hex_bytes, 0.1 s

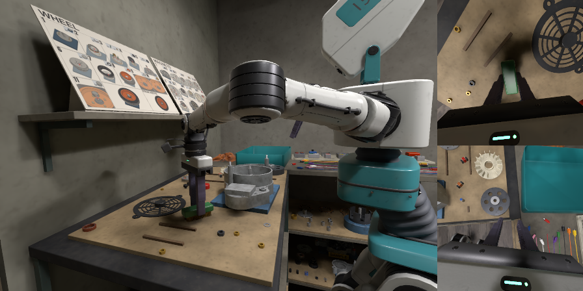R 415 88 1146, -31 93 21, 54 -1 84, 40. L -73 260 605, 0 100 0, -51 0 86, 35. Base. Camera 1153, 0 11 99, 100 3 0

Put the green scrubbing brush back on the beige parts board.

800800800800800800AF98007FD80A800800800A01800800800
